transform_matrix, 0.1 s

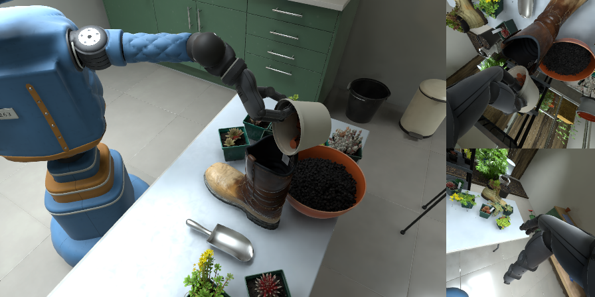R 431 31 492, 0 0 -100, 100 0 0, 96, tips 17 -13 122, 29 106 124, 6 107 125, -18 107 121. L 499 704 392, 9 97 -22, -76 21 62, 0, tips 17 -38 123, 24 -53 124, 6 -50 123, -13 -52 121. Camera 989 428 823, -67 16 -73, 25 97 -1
right matrix: 0.000 1.000 -0.003 0.431 1.000 0.000 -0.002 0.031 -0.002 -0.003 -1.000 0.492; gripper: 0.096; thumb: 0.017 -0.013 0.122; index: 0.029 0.106 0.124; middle: 0.006 0.107 0.125; ring: -0.018 0.107 0.121
left matrix: -0.644 -0.760 0.091 0.499 -0.108 0.208 0.972 0.704 -0.757 0.616 -0.216 0.392; gripper: 0.000; thumb: 0.017 -0.038 0.123; index: 0.024 -0.053 0.124; middle: 0.006 -0.050 0.123; ring: -0.013 -0.052 0.121

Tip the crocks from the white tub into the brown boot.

right matrix: 0.000 1.000 -0.001 0.431 1.000 0.000 -0.001 0.031 -0.001 -0.001 -1.000 0.492
left matrix: -0.644 -0.760 0.091 0.499 -0.040 0.152 0.988 0.697 -0.764 0.632 -0.129 0.391; thumb: 0.021 -0.071 0.106; index: 0.022 -0.033 0.113; middle: 0.006 -0.041 0.118; ring: -0.012 -0.043 0.117
